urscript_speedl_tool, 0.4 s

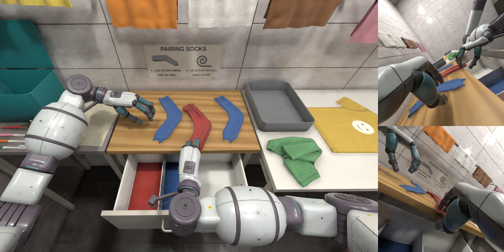R 8 567 360, 11 74 66, 14 -67 73, 36, tips 21 30 154, 30 86 155, 6 86 155. L -187 507 499, 50 86 0, -86 50 0, 36, tips 21 -30 154, 30 -86 155, 6 -86 155. Base. Head 0 48. Camera 1409, 0 74 67, 100 0 0

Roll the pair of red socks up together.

speedl(in_tool([0.000, 0.009, -0.004, -0.03, 0.01, -0.01]), a=5) # right
rq_move(200) # right
set_thumb([0.000, 0.018, 0.002]) # right
set_index([0.000, -0.015, 0.001]) # right
set_middle([0.000, 0.004, 0.002]) # right
speedl(in_tool([0.000, 0.000, 0.000, 0.00, 0.00, 0.00]), a=5) # left
rq_move(177) # left
set_thumb([0.000, 0.000, 0.000]) # left
set_index([0.000, 0.000, 0.000]) # left
set_middle([0.000, 0.000, 0.000]) # left
set_base([0.000, 0.000, 0.000])
set_head([0.00, 0.00])
